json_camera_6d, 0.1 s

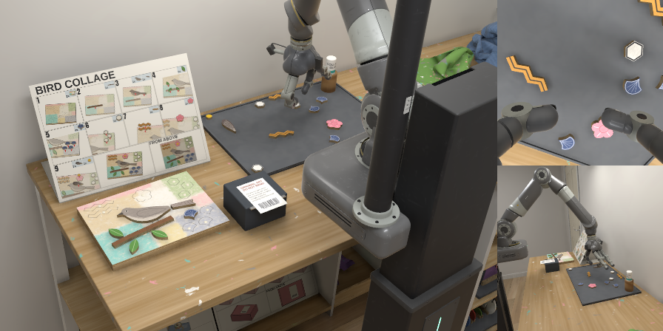R 147 -197 1993, 2 75 66, 52 -57 64, 42, tips 0 -34 157, 30 123 159, 0 32 160, -30 125 157. Base. Camera 1136, 3 -80 -60
{"arm": {"position": [0.147, -0.197, 1.993], "rotation": [-0.856, -0.325, 0.403, 0.517, -0.574, 0.635], "gripper": 0.042, "thumb": [0.000, -0.034, 0.157], "index": [0.030, 0.123, 0.159], "middle": [0.000, 0.032, 0.160], "ring": [-0.030, 0.125, 0.157]}, "base": [0.000, 0.000, 0.000]}

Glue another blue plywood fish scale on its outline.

{"arm": {"position": [0.179, -0.220, 2.037], "rotation": [-0.727, -0.425, 0.539, 0.685, -0.500, 0.530], "gripper": 0.043, "thumb": [0.000, -0.034, 0.158], "index": [0.030, 0.125, 0.157], "middle": [0.000, 0.031, 0.160], "ring": [-0.030, 0.124, 0.158]}, "base": [0.000, 0.000, 0.000]}
